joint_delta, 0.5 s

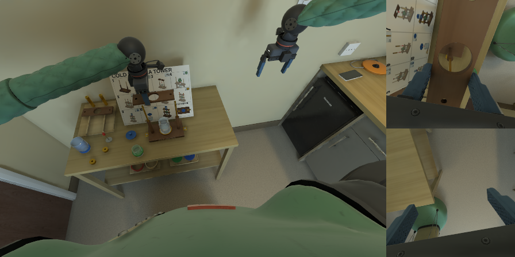R joints -40 122 18 114 104 -57 36, 662 -477 338, 0 0 -100, 0 -100 0, 110. L joints 68 39 -77 117 74 -96 -16, 662 83 292, 0 0 -100, -100 0 0, 57. Torso joints 800. Base. Camera 133 -18 806, 54 -10 -84, -19 -98 0

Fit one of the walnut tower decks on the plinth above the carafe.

R500500500501500500501500 L485484490495481510510490 B500500500
